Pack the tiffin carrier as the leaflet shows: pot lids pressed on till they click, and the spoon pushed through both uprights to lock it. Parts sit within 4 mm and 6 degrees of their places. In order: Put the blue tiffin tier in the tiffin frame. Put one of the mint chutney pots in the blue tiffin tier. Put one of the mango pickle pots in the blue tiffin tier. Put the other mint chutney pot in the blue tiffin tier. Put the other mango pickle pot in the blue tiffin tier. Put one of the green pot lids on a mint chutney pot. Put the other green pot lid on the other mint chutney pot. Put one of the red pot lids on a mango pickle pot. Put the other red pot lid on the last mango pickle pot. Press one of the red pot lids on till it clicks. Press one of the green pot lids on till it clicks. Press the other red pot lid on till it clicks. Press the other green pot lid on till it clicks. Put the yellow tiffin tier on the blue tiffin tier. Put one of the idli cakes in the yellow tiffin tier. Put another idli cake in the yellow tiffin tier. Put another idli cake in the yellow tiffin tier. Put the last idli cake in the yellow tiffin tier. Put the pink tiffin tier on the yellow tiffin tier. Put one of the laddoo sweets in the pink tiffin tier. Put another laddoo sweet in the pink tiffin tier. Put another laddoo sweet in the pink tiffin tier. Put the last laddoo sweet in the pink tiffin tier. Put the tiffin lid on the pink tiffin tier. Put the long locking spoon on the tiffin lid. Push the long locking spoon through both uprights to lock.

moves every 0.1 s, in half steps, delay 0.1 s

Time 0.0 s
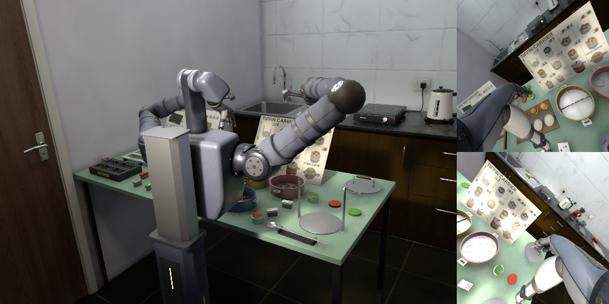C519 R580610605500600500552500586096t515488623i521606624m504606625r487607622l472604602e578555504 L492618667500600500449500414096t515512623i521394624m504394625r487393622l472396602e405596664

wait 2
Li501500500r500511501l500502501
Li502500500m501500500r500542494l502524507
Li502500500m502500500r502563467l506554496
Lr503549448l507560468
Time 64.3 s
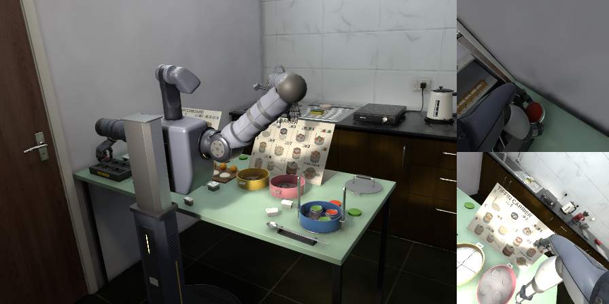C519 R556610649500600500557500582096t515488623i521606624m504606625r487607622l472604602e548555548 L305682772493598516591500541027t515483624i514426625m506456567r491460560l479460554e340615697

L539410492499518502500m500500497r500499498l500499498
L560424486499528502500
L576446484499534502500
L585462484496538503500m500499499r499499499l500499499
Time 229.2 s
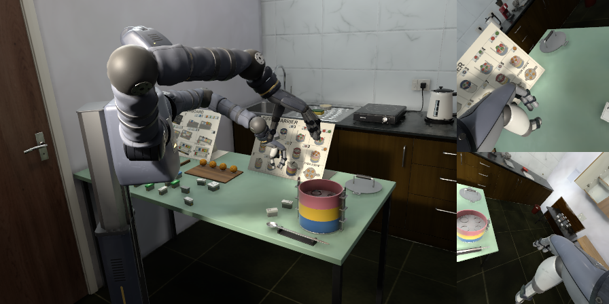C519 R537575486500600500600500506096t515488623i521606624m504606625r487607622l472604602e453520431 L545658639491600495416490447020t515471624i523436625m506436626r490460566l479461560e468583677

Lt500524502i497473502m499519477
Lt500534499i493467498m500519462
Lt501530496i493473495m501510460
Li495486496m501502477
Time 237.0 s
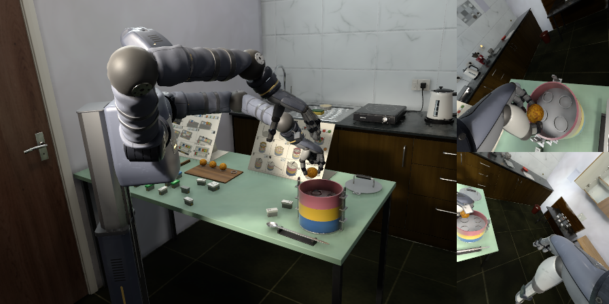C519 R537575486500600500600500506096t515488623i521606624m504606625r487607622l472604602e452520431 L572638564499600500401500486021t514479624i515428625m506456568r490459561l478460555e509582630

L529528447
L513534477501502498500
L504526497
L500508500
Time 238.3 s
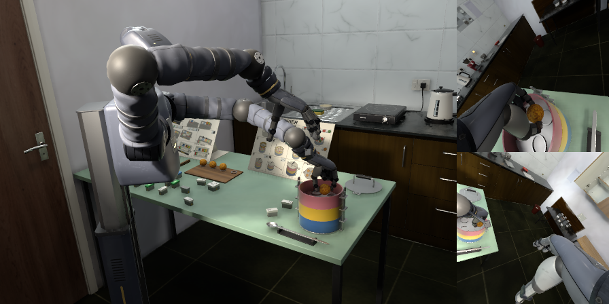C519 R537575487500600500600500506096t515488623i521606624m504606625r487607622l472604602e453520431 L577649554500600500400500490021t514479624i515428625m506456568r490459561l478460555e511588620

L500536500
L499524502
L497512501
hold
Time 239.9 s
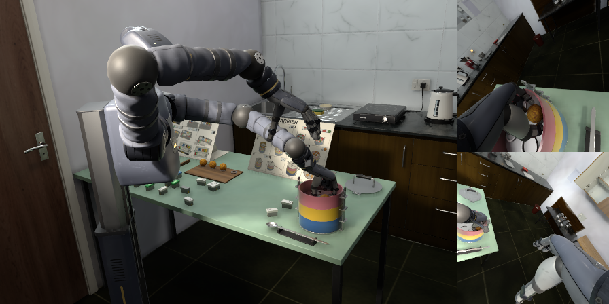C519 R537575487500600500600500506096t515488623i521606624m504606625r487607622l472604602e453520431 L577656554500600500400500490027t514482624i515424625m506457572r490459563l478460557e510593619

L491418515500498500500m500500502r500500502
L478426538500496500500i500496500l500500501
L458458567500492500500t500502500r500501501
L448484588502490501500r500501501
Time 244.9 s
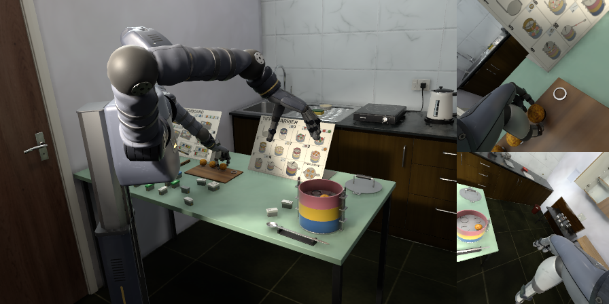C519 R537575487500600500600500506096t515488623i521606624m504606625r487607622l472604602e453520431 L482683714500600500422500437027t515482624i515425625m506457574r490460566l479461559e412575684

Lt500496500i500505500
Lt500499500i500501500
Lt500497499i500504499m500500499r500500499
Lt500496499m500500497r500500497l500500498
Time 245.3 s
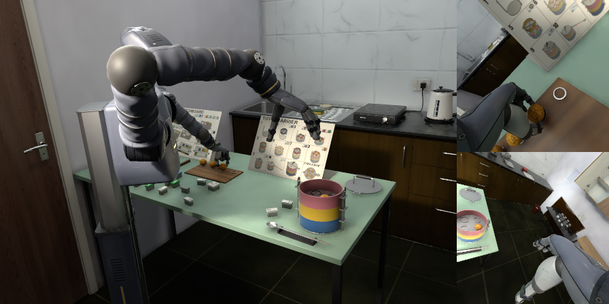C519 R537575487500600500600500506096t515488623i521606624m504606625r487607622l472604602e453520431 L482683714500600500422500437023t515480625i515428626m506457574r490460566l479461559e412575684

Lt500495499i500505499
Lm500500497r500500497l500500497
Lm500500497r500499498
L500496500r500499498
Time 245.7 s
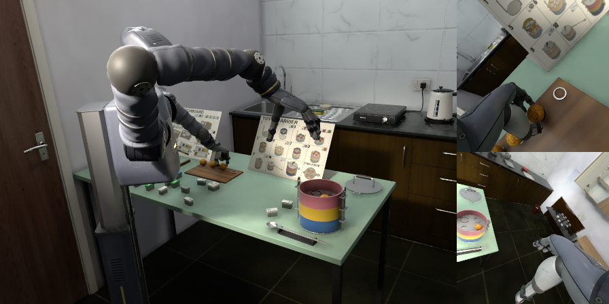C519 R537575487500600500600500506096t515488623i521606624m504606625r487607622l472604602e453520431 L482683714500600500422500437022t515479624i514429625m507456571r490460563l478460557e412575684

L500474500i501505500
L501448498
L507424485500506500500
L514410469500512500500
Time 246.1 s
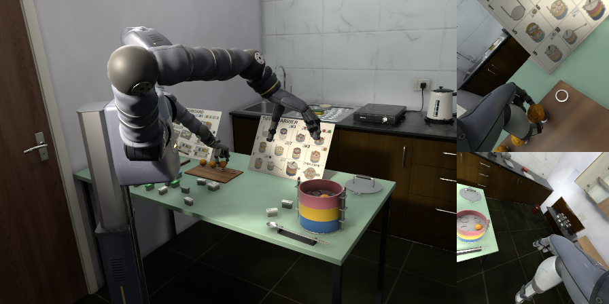C519 R537575487500600500600500506096t515488623i521606624m504606625r487607622l472604602e453520431 L482677714500600500422500437022t515479624i515429626m507457568r490459561l478460556e409572683

L529416447500522500500e475462488
L540434428500530500500e488470492
L548448416500534500500e499482497
L549458413500536500500e506486501
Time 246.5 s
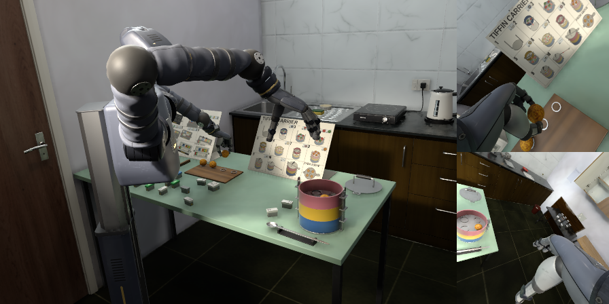C519 R537575487500600500600500506096t515488623i521606624m504606625r487607622l472604602e453520431 L489659701500600500412500452022t515479624i515429626m507457568r490459561l478460556e404562681

L551460414500538500500
L548460410500538500500
L548460410498536499500
L550460411498536499500
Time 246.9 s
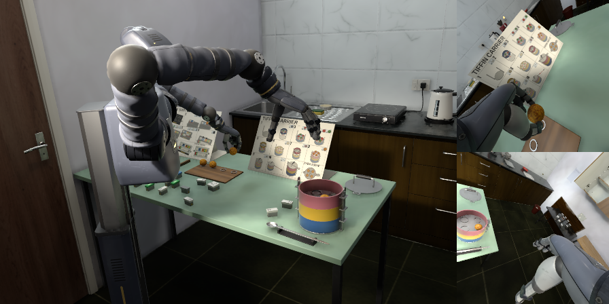C519 R537575487500600500600500506096t515488623i521606624m504606625r487607622l472604602e453520431 L498651685500600501403500475022t515479624i515429626m507457568r490459561l478460556e407561682

L550462411500538500500
L551464409500538500500
L551468409498538499500
L551470409498538499500
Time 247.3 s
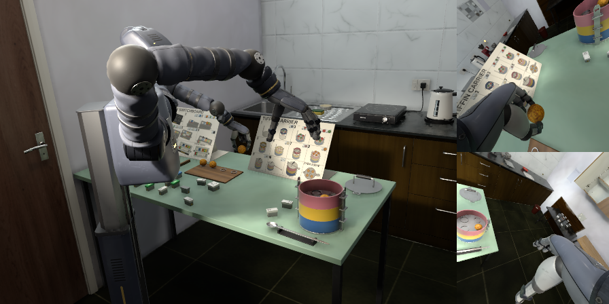C519 R537575487500600500600500506096t515488623i521606624m504606625r487607622l472604602e453520431 L509643665500600501400500502022t515479624i515429626m507457568r490459561l478460556e414563684

L551472409500538500500
L551476409500536500500
L551480409500536500500
L551484409498538499500
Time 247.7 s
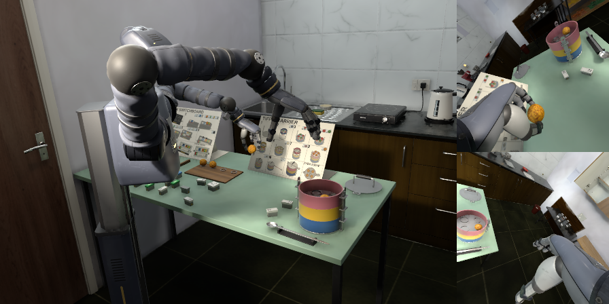C519 R537575487500600500600500506096t515488623i521606624m504606625r487607622l472604602e453520431 L520637646500600501405500530022t515479624i515429626m507457568r490459561l478460556e427572686

L551486409498538499500
L551490409500538500500e595544485
L551492409500538500500
L551496409500538500500
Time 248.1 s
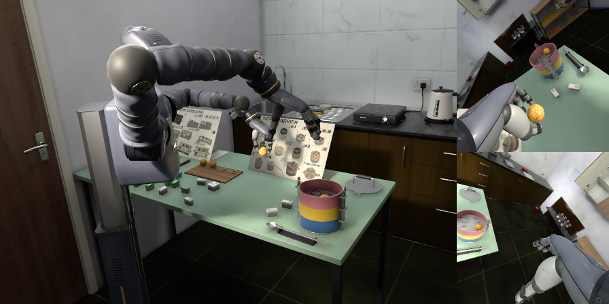C519 R537575487500600500600500506096t515488623i521606624m504606625r487607622l472604602e453520431 L531634626500600500417500556022t515479624i515429626m507457568r490459561l478460556e446583685

L549500408500536500500
L549504408500536500500
L551506409500538500500
L551508409498538499500
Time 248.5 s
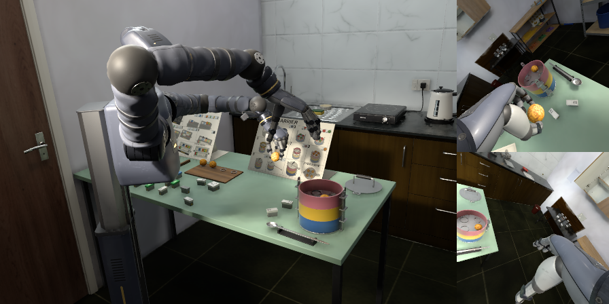C519 R537575487500600500600500506096t515488623i521606624m504606625r487607622l472604602e453520431 L542634606500600501436499577022t515479624i515429626m507457568r490459561l478460556e467591676

L549508408498538499500e587516432
L549508408501536498500
L551506409501536498500
L551508409498538499500
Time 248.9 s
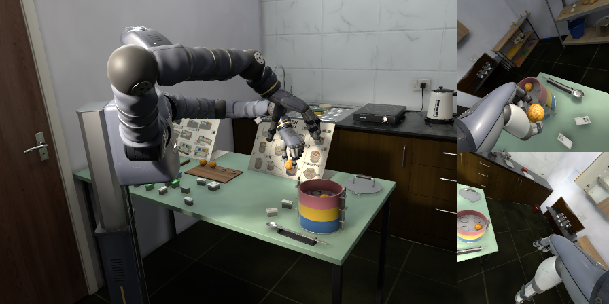C519 R537575487500600500600500506096t515488623i521606624m504606625r487607622l472604602e453520431 L553636586500600500460499592022t515479624i515429626m507457568r490459561l478460556e487595661

L549514413498536499500
L543520423501532498500
L525530450501520498500
L511534476500510500500
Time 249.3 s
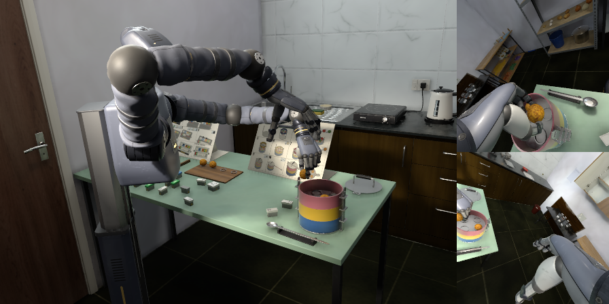C519 R537575486500600500600500506096t515488623i521606624m504606625r487607622l472604602e453520431 L564639568500600500486500599022t515479624i515429626m507457568r490459561l478460556e501597640

L504524497
L501510503
hold
hold
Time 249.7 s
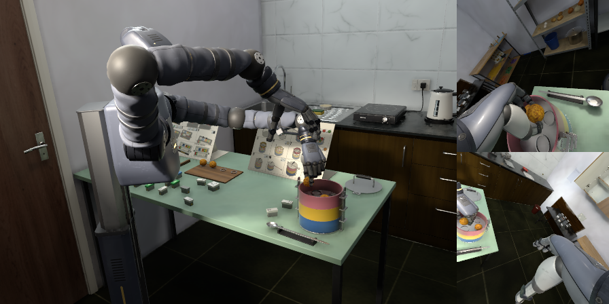C519 R537575487500600500600500506096t515488623i521606624m504606625r487607622l472604602e453520431 L565644565499600500490500600022t515479624i515429626m507457568r490459561l478460556e503599635

hold
hold
hold
L497524501
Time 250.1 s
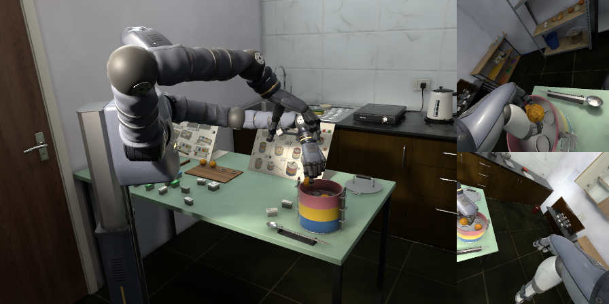C519 R537575486500600500600500506096t515488623i521606624m504606625r487607622l472604602e453520431 L565644565500600500490500599022t515479624i515429626m507457568r490459561l478460556e503599636

L496548500e494516499
L496556500
L499548502
L500536500
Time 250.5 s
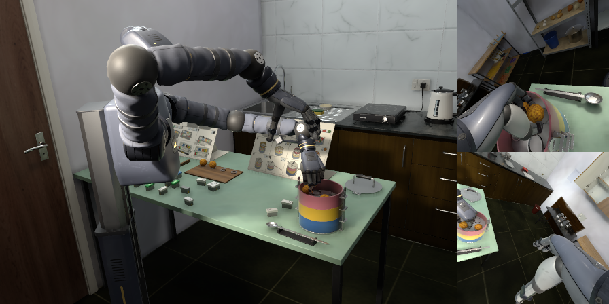C519 R537575487500600500600500506096t515488623i521606624m504606625r487607622l472604602e453520431 L565653565500600500490500599022t515479624i515429626m507457568r490459561l478460556e502602635

L498524499
L500512500
hold
hold
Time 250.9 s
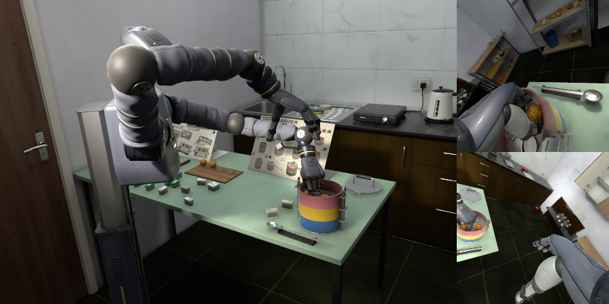C519 R537575487500600500600500506096t515488623i521606624m504606625r487607622l472604602e453520431 L565658565500600500490500599022t515479624i515429626m507457568r490459561l478460556e501605634

hold
Lt500498500i500503499
Lt500501500i500501500
Lt500501500i500498500
Lt500502500i500497500
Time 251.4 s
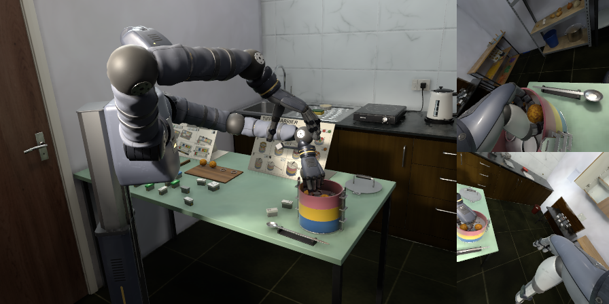C519 R537575487500600500600500506096t515488623i521606624m504606625r487607622l472604602e453520431 L565658565500600500490500599023t515481624i515429626m507457568r490459561l478460556e501605634

Lt500503500i500496500
Li500495500m500500501r500500501
Lt500501500m500500502l500500501
Li500499500m500500503r500500502l500500502
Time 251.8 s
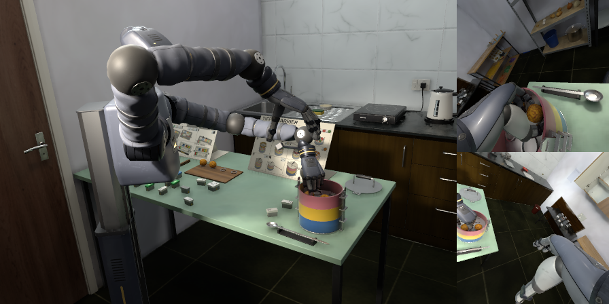C519 R537575487500600500600500506096t515488623i521606624m504606625r487607622l472604602e453520431 L565658565500600500490500599028t514483624i515423626m507457569r490459562l478460556e501605634

L500486500m500500503r500500502
L500462500m500500503r500500502l501500502
L499434502t500505500i500496499r500500502
L496412505500498500500m500500502l500500501
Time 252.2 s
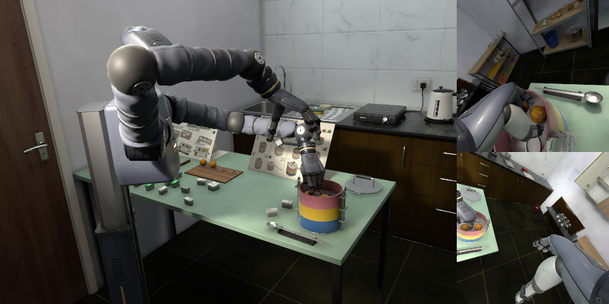C519 R537575487500600500600500506096t515488623i521606624m504606625r487607622l472604602e453520431 L565653565500600500490500599029t515483624i515423626m507457573r490460564l479461558e502604635

L485414522500490500500r500500501l500500501e493460543
L470436550500478500500i500499500e473468573
L457468573500470500500
L448498584500464500500
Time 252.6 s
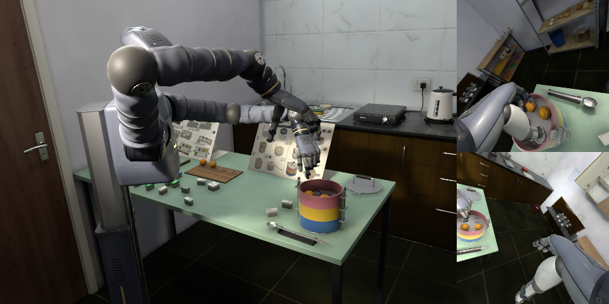C519 R537575486500600500600500506096t515488623i521606624m504606625r487607622l472604602e453520431 L560637572500600500479500598035t514488624i515419625m507457574r490460566l478461559e500596644

L446516587499462502500
L447522586499464502500
L450522585500464500500
L450520585500464500500
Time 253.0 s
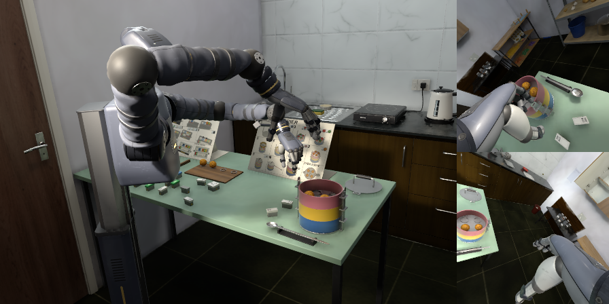C519 R537575487500600500600500506096t515488623i521606624m504606625r487607622l472604602e453520431 L549640591500600500453500588035t514488624i515419625m507457574r490459566l478461559e483596664

L448520584500462500500
L447522586500462500500
L447522586499464502500
L450522585499464502500
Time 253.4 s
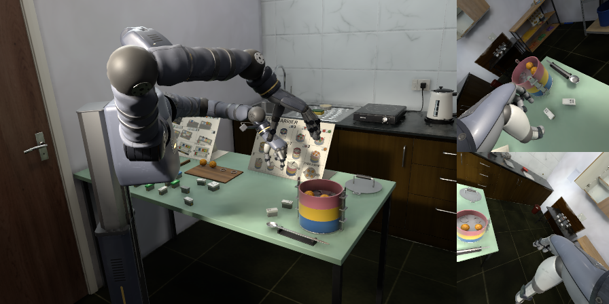C519 R537575487500600500600500506096t515488623i521606624m504606625r487607622l472604602e453520431 L538645609501600500430500572035t514488624i515419625m507457574r490459566l478461559e464594677

L450520585502464501500
L450520585502464501500
L448520584500462500500
L447522586500462500500
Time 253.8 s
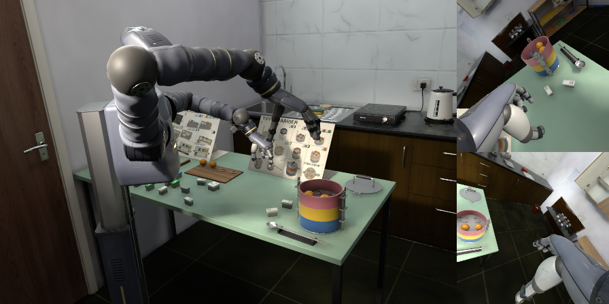C519 R537575487500600500600500506096t515488623i521606624m504606625r487607622l472604602e453520431 L527649627500600500413500550035t514488624i515419625m507457574r490459566l478461559e444586684

L447522586500464500500
L450522585500464500500
L450520585500462500500
L448520584501462503500
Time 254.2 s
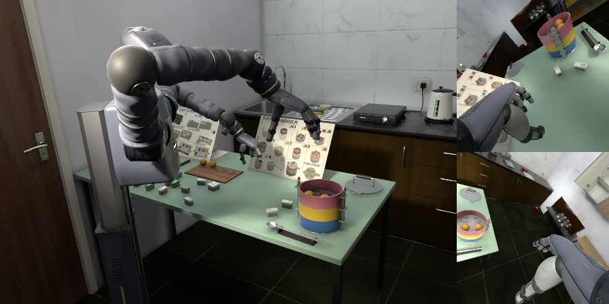C519 R537575487500600500600500506096t515488623i521606624m504606625r487607622l472604602e453520431 L516654646501600500403501524035t514488624i515419625m507457574r490459566l478461559e429575686

L447522586501464503500e452462493
L449522586500464500500
L450520585500462500500
L449520586500462500500
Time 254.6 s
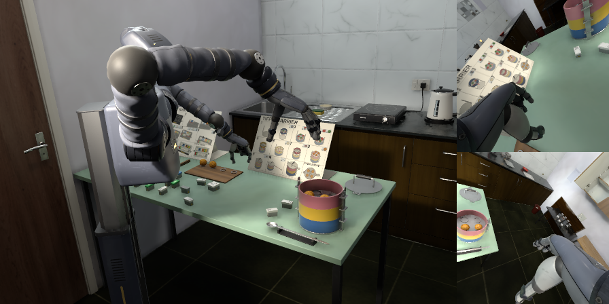C519 R537575487500600500600500506096t515488623i521606624m504606625r487607622l472604602e453520431 L504658664500600500400500497035t514488624i515419625m507457574r490459566l478461559e418566685

L449520586500462500500
L450522585500462500500
L450522585500462500500
L449520586502464501500
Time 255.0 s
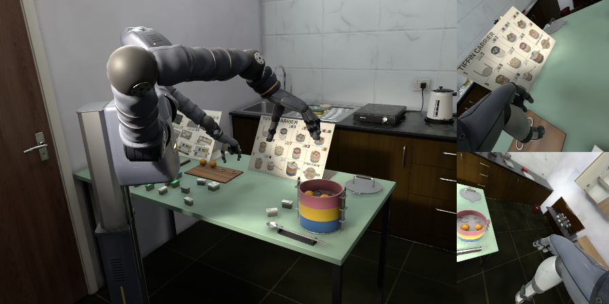C519 R537575487500600500600500506096t515488623i521606624m504606625r487607622l472604602e453520431 L493663683500600500405500469035t514488624i515419625m507457574r490459566l478461559e411562683

L447520586502464501500
L448520584500462500500
L450520585500462500500
L450520585502464501500
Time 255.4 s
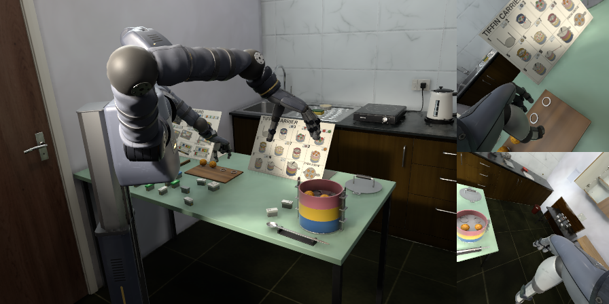C519 R537575487500600500600500506096t515488623i521606624m504606625r487607622l472604602e452520431 L482667701500600500417500444035t514488624i515419625m507457574r490459566l478461559e406562681

L450520585502464501500
L451520581500464500500
L460518567500470500500
L468512549502478501500
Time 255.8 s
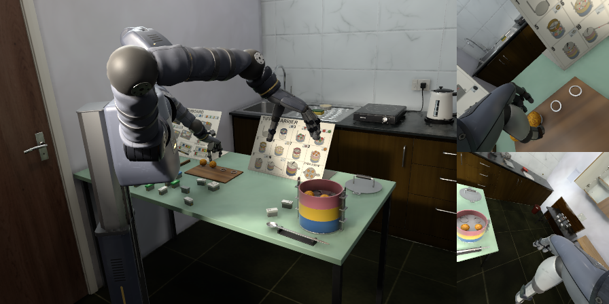C519 R537575487500600500600500506096t515488623i521606624m504606625r487607622l472604602e453520431 L471671719500600500435500424035t514488624i515419625m507457574r490459566l478461559e405564681

L481506531502486501500
hold
L499500502
hold
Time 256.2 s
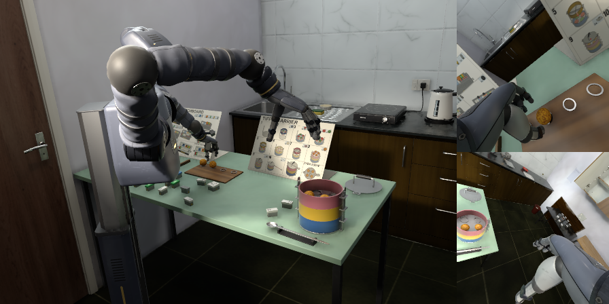C519 R537575487500600500600500506096t515488623i521606624m504606625r487607622l472604602e452520431 L468673725500600500441500419035t514488624i515419625m507457574r490459566l478461559e405565682

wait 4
L500520500
L500542500t500495500i500504500
L502548501i500505500
L502542501t500495500i500505500
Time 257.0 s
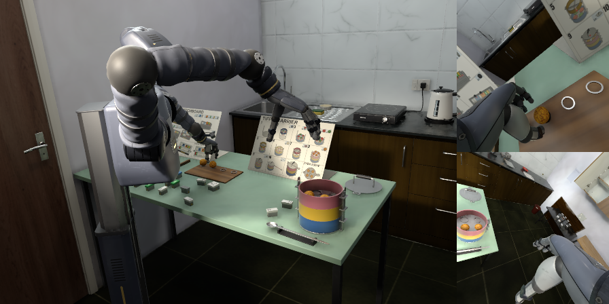C519 R537575486500600500600500506096t515488623i521606624m504606625r487607622l472604602e453520431 L468677724500600500441500419034t514487624i515420625m507457574r490459566l478461559e407568683

L500524500t500496500i500504500
Lt500496500i500504500
Lt500496500i500504500
Lt500496500i500504500
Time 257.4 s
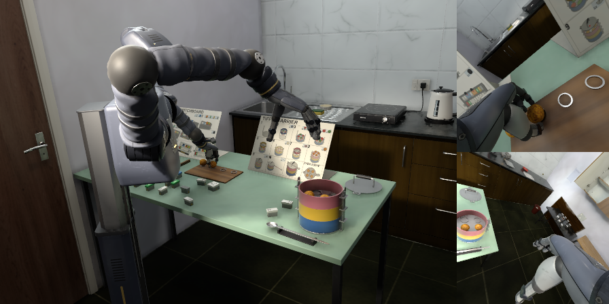C519 R537575487500600500600500506096t515488623i521606624m504606625r487607622l472604602e452520431 L468683725500600500441500419025t515481624i515426625m507457574r490459566l478461559e409572683

Lt501500500i500499500
Lt501497499i501503499m500500499r500500499l500500499
Lm500500497r500500497l501500498
Lt500496500i500504500l501500497
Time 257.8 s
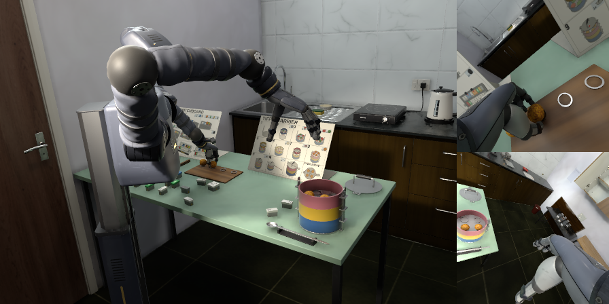C519 R537575487500600500600500506096t515488623i521606624m504606625r487607622l472604602e452520431 L468683725500600500441500419023t515480624i515427625m507457574r490459565l478461559e409572683

Lm500500497r500500497
Lm500500497r500499498l500499498
L500496500t500495499i500505499r500499498
L500474500
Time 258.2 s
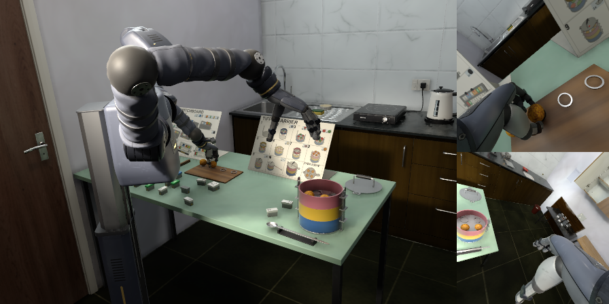C519 R537575487500600500600500506096t515488623i521606624m504606625r487607622l472604602e453520431 L468683725500600500441500419022t515479625i515428625m507457570r490459562l479460556e409572683

L502448496
L509424485500502500500e465458486
L522414466500506500500e470450484
L540430442500510500500e479466488
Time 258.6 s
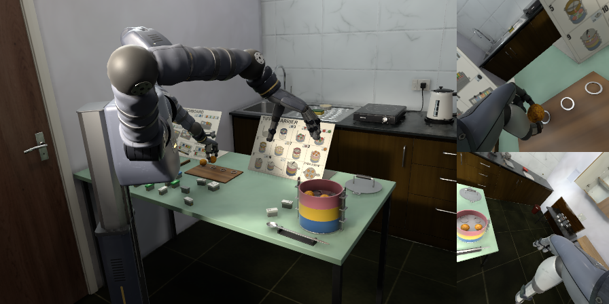C519 R537575487500600500600500506096t515488623i521606624m504606625r487607622l472604602e453520431 L469673723500600500441500420022t515479624i514428625m507457569r490459561l479460555e405566682

L555456424500514500500e495486496
L566472416498514499500
L565484413498514499500
L566484411500516500500
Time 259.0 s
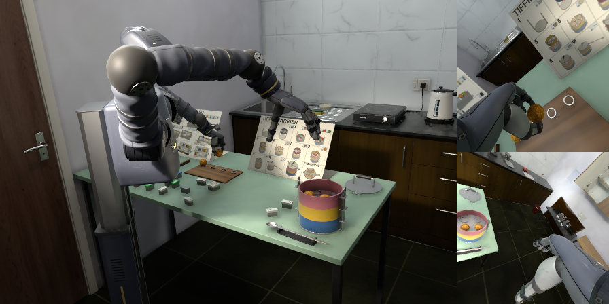C519 R537575486500600500600500506096t515488623i521606624m504606625r487607622l472604602e453520431 L480661708500600500434500425022t515479624i514428625m507457569r490459561l479460555e403561680

L566484411500516500500
L563484412500516500500
L566484411500516500500
L566484411498516499500
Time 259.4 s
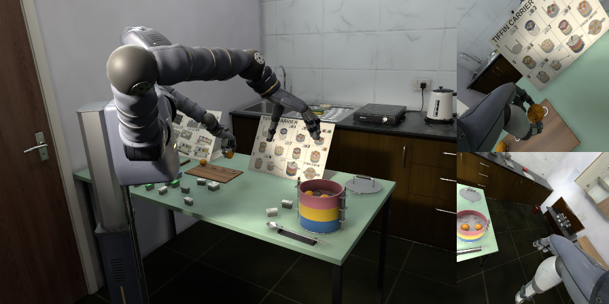C519 R537575487500600500600500506096t515488623i521606624m504606625r487607622l472604602e453520431 L494658690500600501426500433022t515479624i514428625m507457569r490459561l479460555e409565683

L565484413498516499500
L563484412500516500500
L564484411500516500500
L566482411500516500500
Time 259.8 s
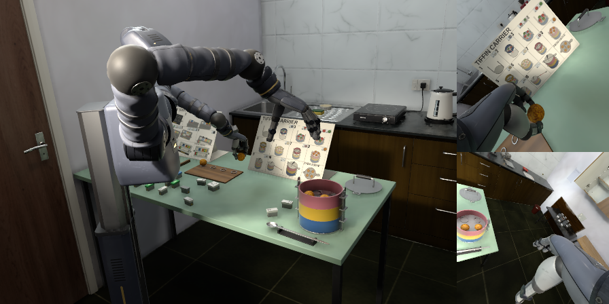C519 R537575487500600500600500506096t515488623i521606624m504606625r487607622l472604602e453520431 L508655671500600500418500442022t515479624i514428625m507457569r490459561l479460555e420571686

L565482413500514500500
L564484411500514500500
L564484411500516500500
L565482413500516500500e591528485
